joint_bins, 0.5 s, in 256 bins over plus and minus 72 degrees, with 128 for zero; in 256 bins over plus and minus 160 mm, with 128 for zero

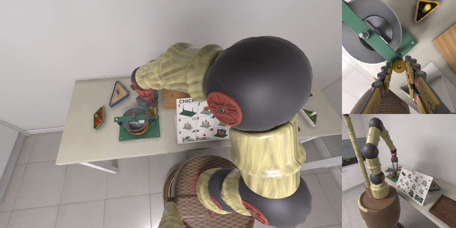R joints -36 -2 32 106 0 44 165, 404 274 182, 0 0 -100, 78 -63 0, 28. Torso joints 262. Camera 40 192 873, 46 -3 -89, -5 -100 0

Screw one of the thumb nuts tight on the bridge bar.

128 128 128 128 129 129 128 75 128
